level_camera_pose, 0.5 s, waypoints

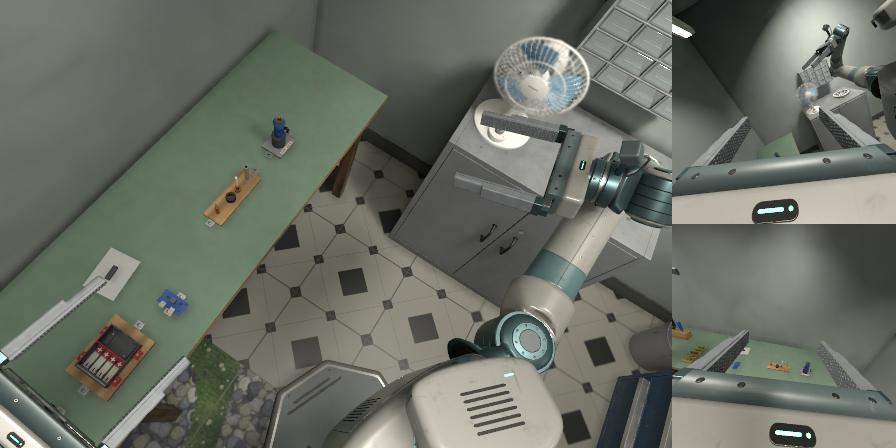R 300 561 394, -85 29 43, 46 2 89, 128. L -168 564 100, 63 7 78, 72 32 -61, 128. Base. Camera 2094, 12 91 40, 99 -13 0
R575640348415529543546502589128 L458641275563507578572532439128 B500500500

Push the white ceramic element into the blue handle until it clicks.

B523471582
